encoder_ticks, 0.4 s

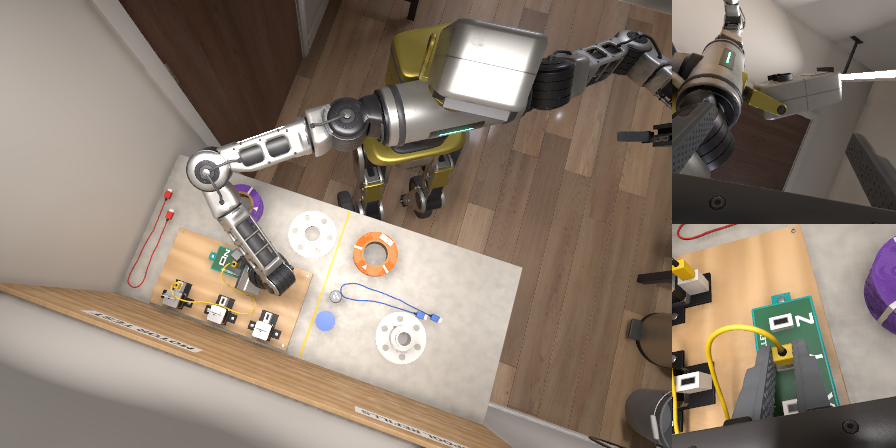R joints 86 88 -116 108 -124 100 148, 244 -562 79, -37 -59 -72, -85 52 1, 16. L joints 135 118 -117 105 2 102 -141, 213 363 413, -11 -97 23, 32 19 93, 110. Torso joints 473. Base. Camera 423 -321 1187, -20 4 -98, 21 98 -1
3029,3045,732,3276,637,3183,3735,16,3583,3392,715,3241,2075,3204,449,110,473,0,0,2048

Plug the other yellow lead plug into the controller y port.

3013,3031,724,3258,640,3161,3748,0,3583,3391,715,3241,2075,3203,449,110,473,0,0,2048
